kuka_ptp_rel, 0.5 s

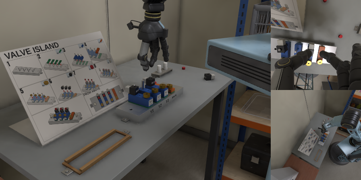R joints -55 30 -27 132 32 18 56, 497 247 147, 12 0 -99, 57 -82 7, 21, tips 0 -24 175, 30 108 170, 0 21 178, -30 99 175. Torso joints 550. Base. Camera -406 702 460, 84 -37 -39, -40 -91 -1

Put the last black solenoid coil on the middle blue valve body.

PTP_REL {A1 16.59, A2 -0.62, A3 7.78, A4 -0.85, A5 -7.22, A6 -0.35, A7 -30.34}
GRIP(56.6)
SET_thumb({thumb_x 0.0, thumb_y -16.5, thumb_z -0.1})
SET_index({index_x 0.0, index_y 11.1, index_z -8.8})
SET_middle({middle_x 0.0, middle_y 16.5, middle_z -0.2})
SET_ring({ring_x 0.0, ring_y 23.2, ring_z -16.0})
